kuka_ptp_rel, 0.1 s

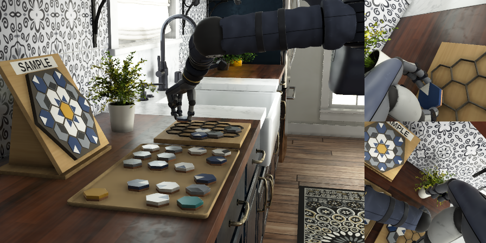R joints 127 14 -83 101 92 -96 87, 440 35 1329, 0 0 -100, 100 0 0, 96, tips 15 -12 123, 21 106 124, 4 106 125, -13 107 122, -28 104 102. L joints 84 7 -102 80 57 -51 53, 575 -113 973, 0 0 -100, -82 57 1, 41, tips 15 -18 124, 24 -74 125, 6 -75 125, -10 -42 56, -22 -42 51. Torso joints 775. Camera 148 1341 1283, 28 -94 -21, -96 -28 0

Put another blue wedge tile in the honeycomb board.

R: PTP_REL {A1 0.01, A2 -0.08, A3 -0.01, A4 -0.05, A5 0.00, A6 -0.01, A7 0.02}
L: PTP_REL {A1 -0.59, A2 -2.73, A3 0.42, A4 -3.58, A5 -0.12, A6 -0.82, A7 0.92}
L: GRIP(26.4)
